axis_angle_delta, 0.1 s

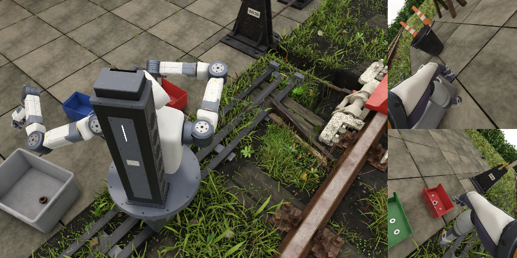R 515 79 374, 0 0 -100, 100 0 0, 96, tips 15 -12 123, 21 106 124, 4 106 125, -13 107 122, -28 104 102. L 219 789 247, 0 0 -100, 66 -75 0, 52, tips 15 -13 124, 24 -80 125, 7 -81 126, -10 -40 66, -21 -39 59. Base. Camera -756 -320 1560, 63 10 -77, 14 -99 -1

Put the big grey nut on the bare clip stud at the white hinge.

right position: 0.0 0.0 0.0; rotation: -0.98 0.19 0.02 0.1
left position: 0.0 0.0 0.0; rotation: 0.02 -0.98 -0.22 0.2; thumb: 0.0 0.0 0.0; index: 0.0 -0.1 0.0; middle: 0.0 -0.1 0.0; ring: 0.0 0.0 0.0; little: 0.0 0.0 0.0
base: -1.4 0.9 -7.4
